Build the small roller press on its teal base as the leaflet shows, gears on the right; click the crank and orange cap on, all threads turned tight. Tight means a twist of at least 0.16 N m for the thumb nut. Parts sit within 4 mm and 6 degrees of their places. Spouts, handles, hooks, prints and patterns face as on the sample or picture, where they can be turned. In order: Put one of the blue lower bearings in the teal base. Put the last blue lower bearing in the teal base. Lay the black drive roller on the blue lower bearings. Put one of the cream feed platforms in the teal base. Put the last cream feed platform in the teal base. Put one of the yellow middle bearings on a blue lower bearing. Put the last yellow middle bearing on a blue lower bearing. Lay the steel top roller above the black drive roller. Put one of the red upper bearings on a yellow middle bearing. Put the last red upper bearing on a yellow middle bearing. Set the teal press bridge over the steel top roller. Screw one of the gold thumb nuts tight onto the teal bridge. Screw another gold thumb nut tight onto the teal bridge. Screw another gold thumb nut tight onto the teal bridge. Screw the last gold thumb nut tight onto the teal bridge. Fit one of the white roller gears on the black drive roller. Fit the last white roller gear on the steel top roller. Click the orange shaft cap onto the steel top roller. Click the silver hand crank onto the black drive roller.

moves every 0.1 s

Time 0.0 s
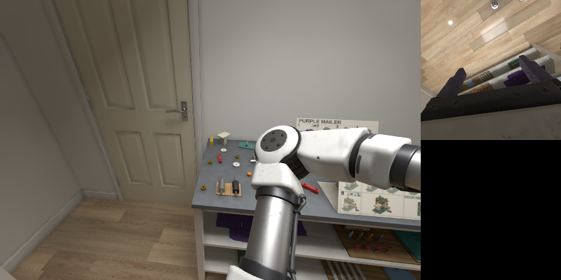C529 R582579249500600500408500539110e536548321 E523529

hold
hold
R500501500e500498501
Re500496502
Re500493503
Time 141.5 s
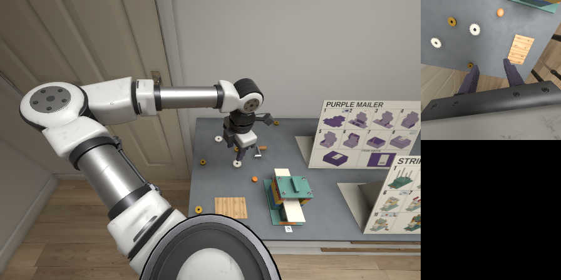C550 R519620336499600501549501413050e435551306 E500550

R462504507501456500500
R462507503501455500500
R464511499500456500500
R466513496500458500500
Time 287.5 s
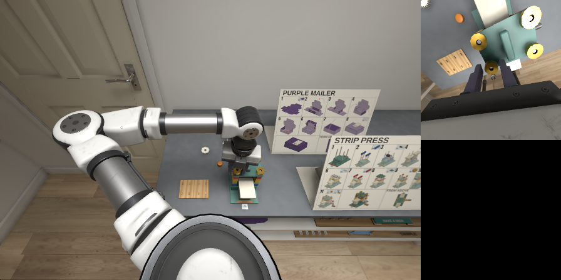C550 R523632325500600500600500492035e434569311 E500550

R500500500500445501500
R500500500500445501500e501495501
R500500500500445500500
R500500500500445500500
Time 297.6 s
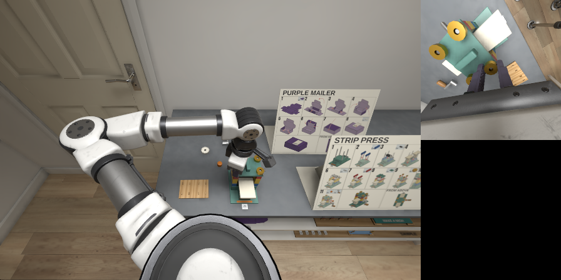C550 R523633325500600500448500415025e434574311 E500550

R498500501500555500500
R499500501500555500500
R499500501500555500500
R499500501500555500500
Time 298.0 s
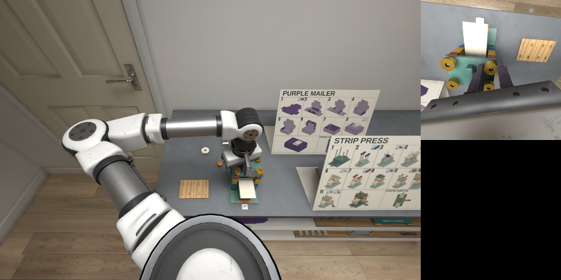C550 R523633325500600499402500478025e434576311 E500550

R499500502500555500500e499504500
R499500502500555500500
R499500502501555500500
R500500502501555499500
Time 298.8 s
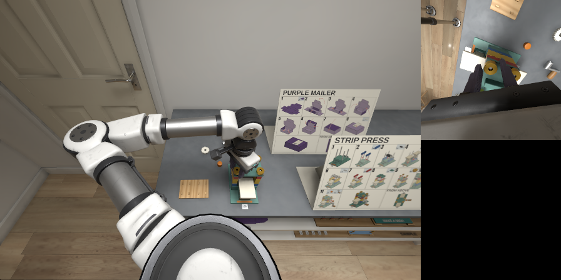C550 R523633325500600499445500583035e434577311 E500550

R500500500500496500500
R500500500500477500500e500503500
R500500500500457500500
R500500500500447500500
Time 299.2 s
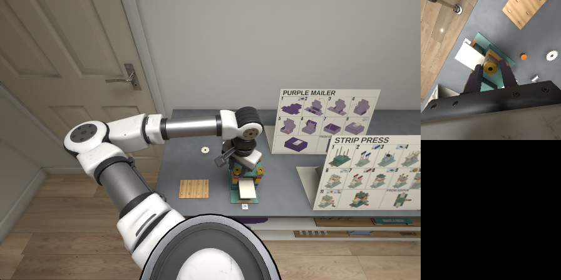C550 R523633325500600499421500562035e434577311 E500550

R500500500500446500500
R500500500500445501500
R500500500500445501500e501498501
R500500500500445500500
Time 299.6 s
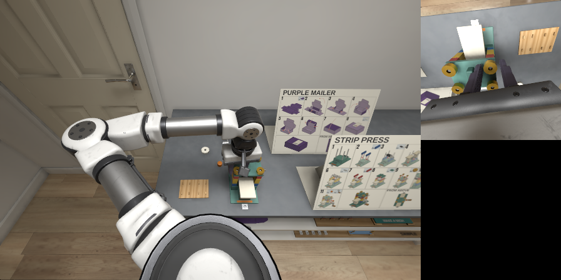C550 R523633325500600500403500477035e434575311 E500550

R500500500500445500500
R500500500500445500500e501498500
R500500500500445500500
R500500500500445500500
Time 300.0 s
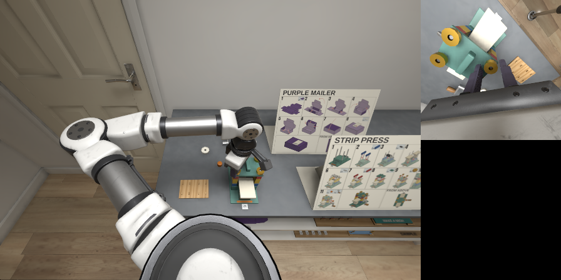C550 R523633325500600500449500414035e433574311 E500550

R500500500500445500500
R500500500500445500500e501500500
R500500500500445500500
R500500500500445500500
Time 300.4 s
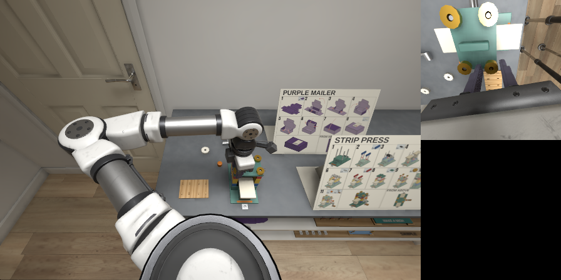C550 R523633325500600500527500404035e433573311 E500550

R500500500500445501500
R500500500500445501500
R500500500500445500500e501498500
R500500500500445500500
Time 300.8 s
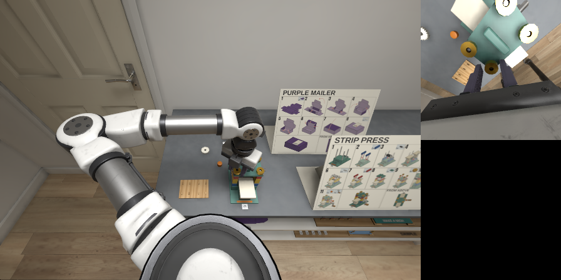C550 R523633325500600500588500453035e434571311 E500550

R500500500500445500500
R500500500500445500500
R500500500500445500500e499497499
R500500500500445500500
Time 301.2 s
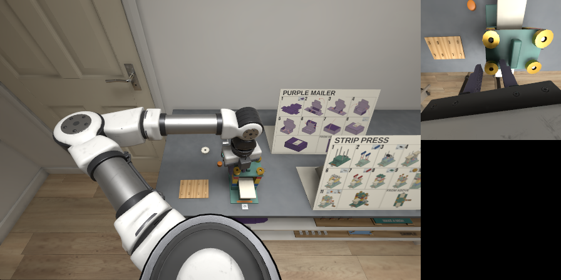C550 R523633325500600500595500531035e434570311 E500550

R500500500500445501500
R500500500500445501500e501496501
R500500500500448500500
R500500500500467500500
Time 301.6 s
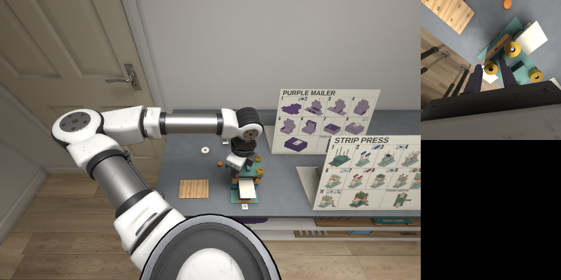C550 R523633325500600500548500588035e434568311 E500550

R500500500500487500500
R500500500500498500500
R500500500
R500500500500501500485
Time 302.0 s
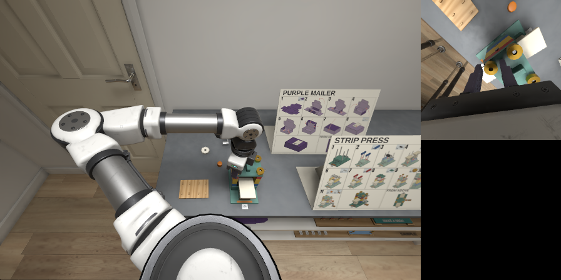C550 R523633325500600500544500590035e434568311 E500550

hold
hold
hold
hold
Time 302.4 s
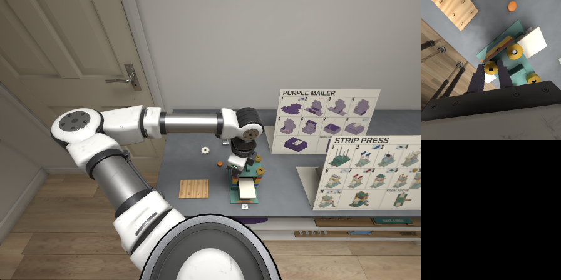C550 R523633325500600500545500590026e434568311 E500550

hold
R500500500500503500500
R500500500500522500494
R500500500500543500500
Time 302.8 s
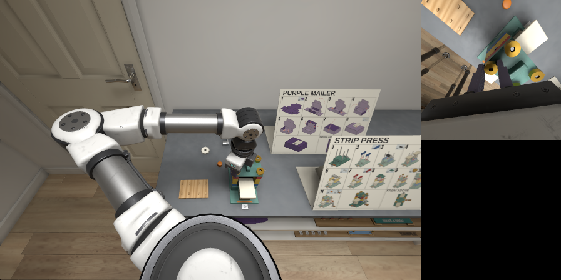C550 R523633325500600500563500578025e434568311 E500550

R500500500500553500500
R500500500500555500500e501506501
R500500500500555500500
R500500500500555500500
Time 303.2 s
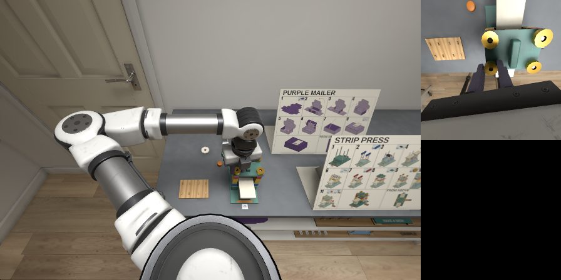C550 R523633325500600500600500510025e434570311 E500550

R500500500500555500500
R499500500500555500500
R499500500500555500500e500507500
R499500500500555500500
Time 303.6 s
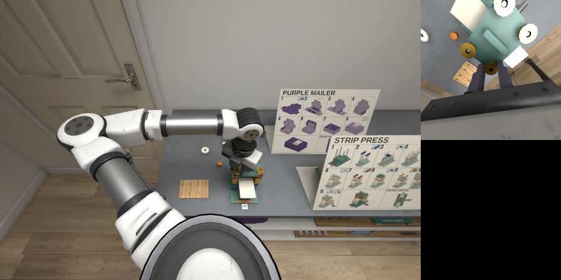C550 R523633325500600500576500435025e434572311 E500550

R499500500500555500500
R499500500500555500500
R498500500500556500500
R498500500500556500500
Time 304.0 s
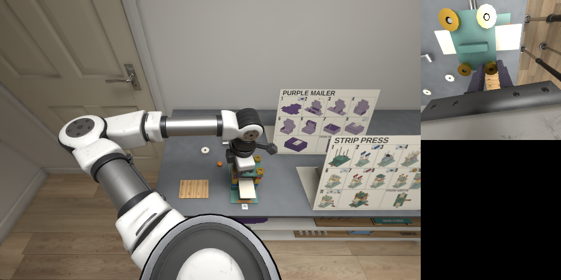C550 R523633325500600501505501400025e434573311 E500550

R498500500500555500500e500506499
R498500501500555500500
R498500501500555500500
R498500501500555501500
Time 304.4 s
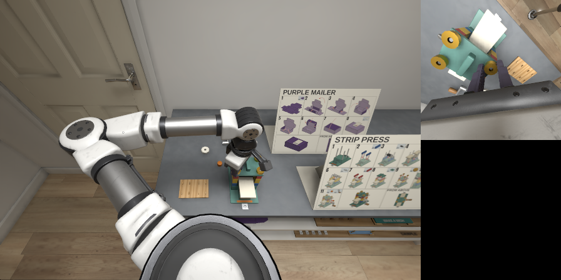C550 R523633325501600500431501427025e433574311 E500550

R498500501500555501500
R499500501500555500500
R499500502500555500500
R499500502501555500500
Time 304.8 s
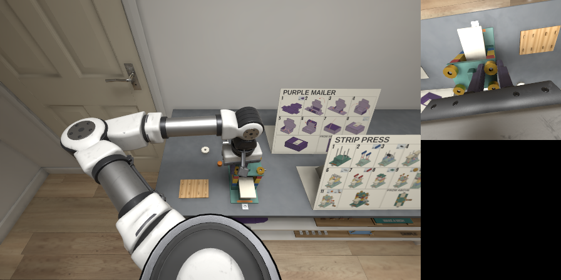C550 R523633325500600499400500499025e434575311 E500550

R499500502501555500500
R499500502500555500500
R500500502500555500500
R500500502501551499510
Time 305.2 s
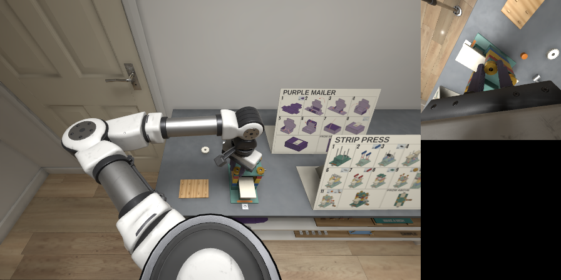C550 R523633325500600499423500564025e434575311 E500550

R500500501500532499500
R500500501500512500500
hold
hold
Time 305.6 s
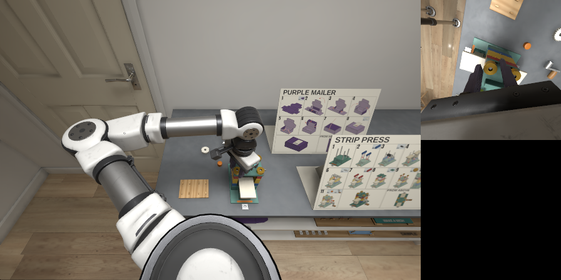C550 R523633325500600500445500584035e434575311 E500550

hold
R500500500500496500500e499505500
R500500500500478500500
R500500500500458500500
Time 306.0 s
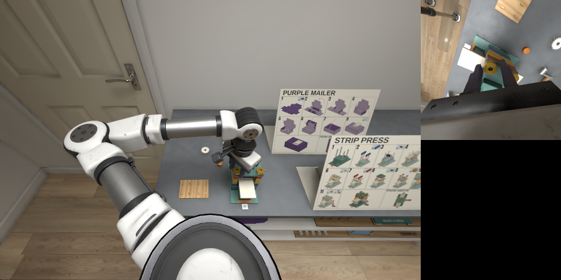C550 R523633325500600500428500570035e434577311 E500550

R500500500500447500500
R500500500500445500500
R500500500500445500500e501500500
R500500500500445500500
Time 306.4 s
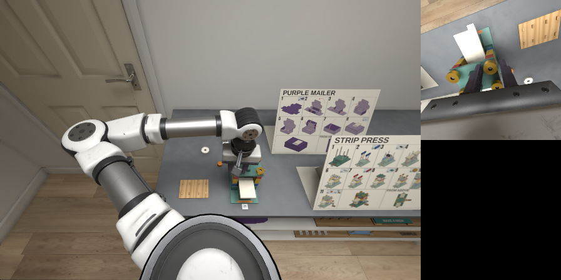C550 R523633325500600500400500497035e433576311 E500550

R500500500500445500500
R500500500500445500500
R500500500500445501500
R500500500500445501500e502499502
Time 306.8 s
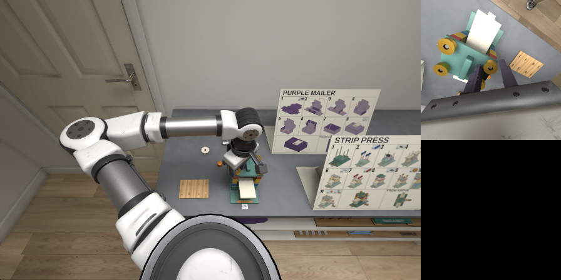C550 R523633325500600500426500433035e434574311 E500550

R500500500500445500500
R500500500500445500500
R500500500500445500500
R500500500500445500500
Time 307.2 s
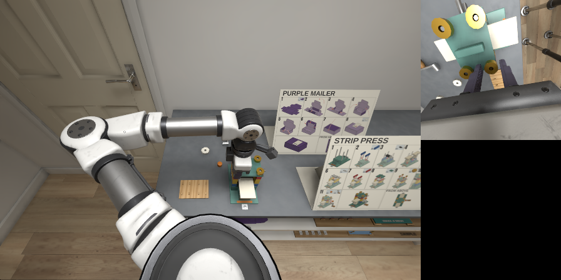C550 R523634325500600500507500400035e434574311 E500550

R500500500500445500500
R500500500500445500500e501499500
R500500500500445500500
R500500500500445500500
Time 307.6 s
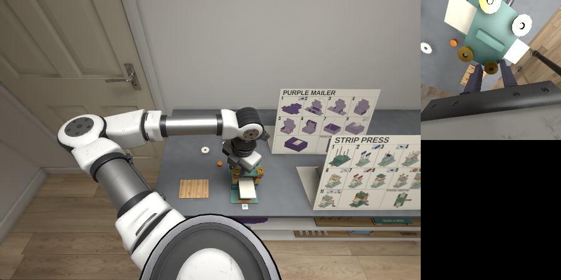C550 R523633325500600500577500436035e434572311 E500550

R500500500500445500500
R500500500500445500500e501499500
R500500500500445501500
R500500500500445501500
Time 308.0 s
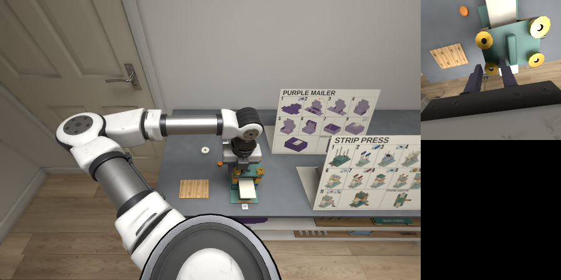C550 R523633325500600500599500511035e434571311 E500550

R500500500500445500500
R500500500501444500500e499498499
R500500500500445500500
R500500500500449500500
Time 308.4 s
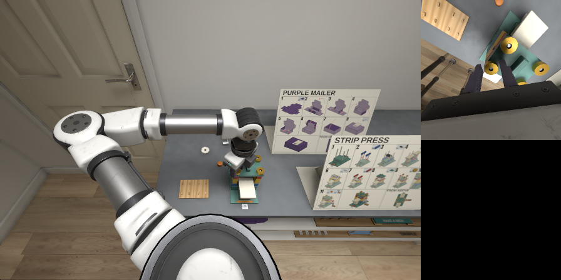C550 R523633325500600500562500579035e434569311 E500550

R500500500500467500500
hold
R500500500500498500500
hold
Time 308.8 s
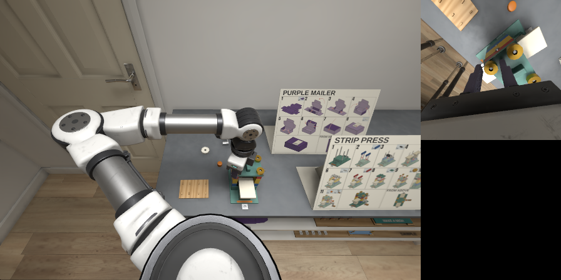C550 R523633325500600500544500590035e434568311 E500550

hold
R500500500500500500485
hold
hold
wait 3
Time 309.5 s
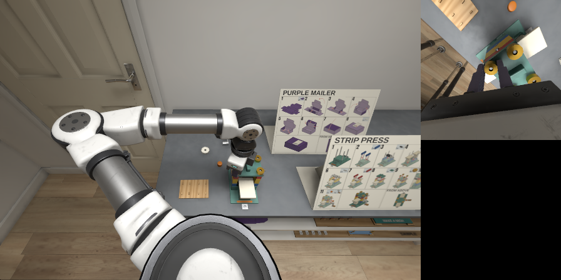C550 R523633325500600500544500590025e434568311 E500550

R500500500500504500500
R500500500500523500494
R500500500500543500500
R500500500500553500500e501505501
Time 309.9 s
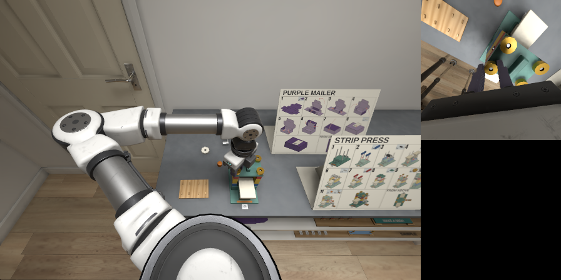C550 R523633325500600500577500564025e434569311 E500550

R500500500500555500500
R500500500500555500500
R500500500500555500500
R500500500500555500500
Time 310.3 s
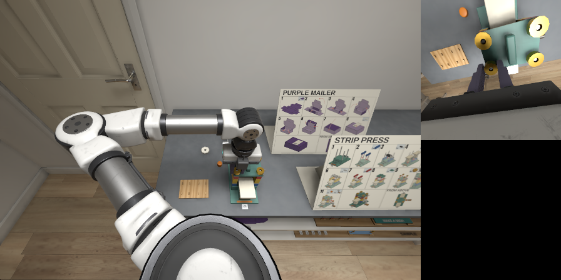C550 R523633325500600500599500489025e434570311 E500550

R499500500500555500500e500505500
R499500500500555500500
R499500500500555500500
R499500500500555500500
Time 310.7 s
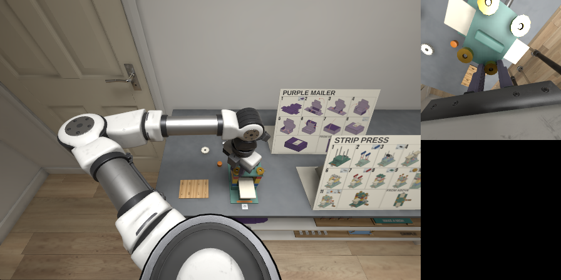C550 R523633325500600500561500421025e434572311 E500550

R499500500500555500500
R499500500500555500500e498505499
R498500500500555499500
R498500501500555499500
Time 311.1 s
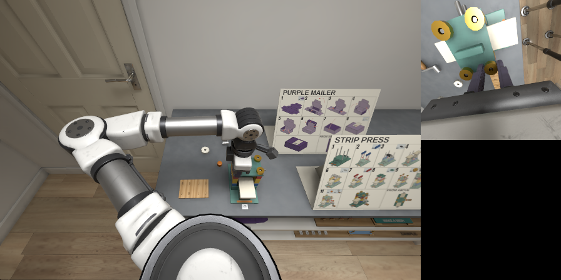C550 R523633325501600500485500401025e433573311 E500550

R498500501500555500500
R499500501501555501500
R499500501501555500500
R499500501500555500500e499506500
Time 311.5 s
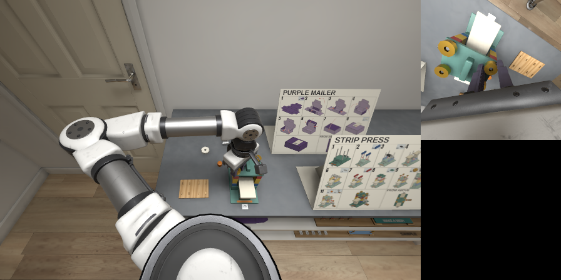C550 R523633325501600500418501442025e433574311 E500550

R499500501500555500500
R499500502501555500500
R499500502501555500500
R499500502501555500500
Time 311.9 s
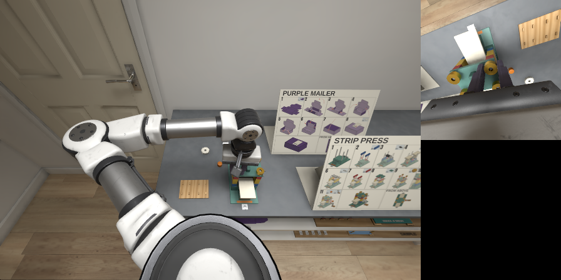C550 R523634325500600500400501509026e433576311 E500550

R500500500500500500500
hold
R500500499500487500504
hold
hold
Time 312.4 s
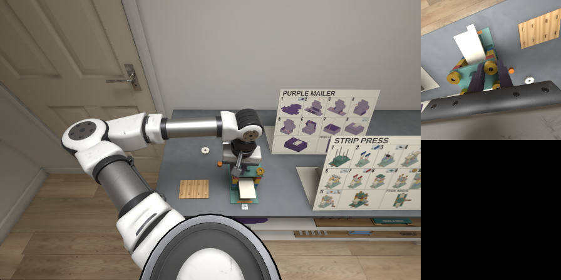C550 R523634325500600500400500509025e434575311 E500550

R500500500500499500510
hold
hold
hold
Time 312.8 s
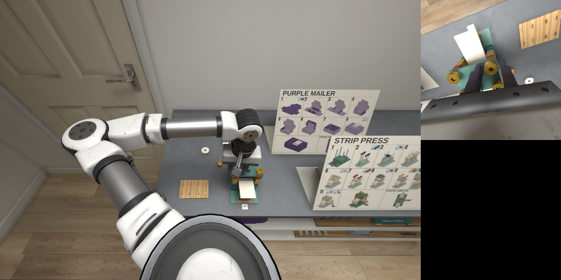C550 R523634325500600500400500508035e434575311 E500550

R500489500
R499479500500499499526
R494480503501492497500
R488489506502485496500
